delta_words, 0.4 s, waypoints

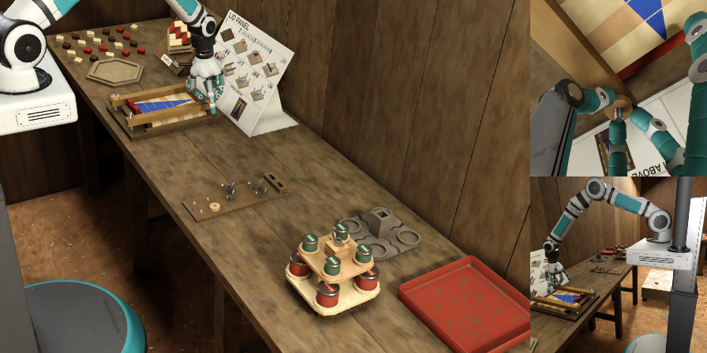R -139 951 1865, 8 100 3, 85 -8 51, 22, tips 0 -19 146, 90 -30 145, 12 16 147, -12 14 146, -90 -29 144. Base. Camera 1827, 3 56 83, 100 -5 0

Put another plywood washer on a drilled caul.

R right 0 open 3t500499500i500500500m502502500r498502499l500500500 B500500500
